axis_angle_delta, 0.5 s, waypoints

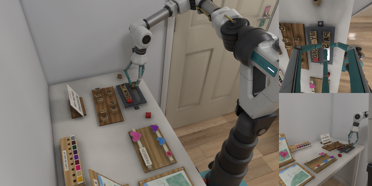R 374 -494 64, 16 0 -99, -88 46 -14, 22, tips 0 -21 199, 18 10 200, -9 6 200. Base. Camera 655 490 892, -23 -72 -66, -95 30 0

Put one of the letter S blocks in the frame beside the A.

position: 0.2 0.1 -1.6; rotation: 0.70 0.24 -0.67 1.1; gripper: 0.7; thumb: 0.0 0.6 -0.2; index: -0.8 -1.0 -0.3; middle: 0.0 -0.1 0.0
base: 0.0 0.0 0.0
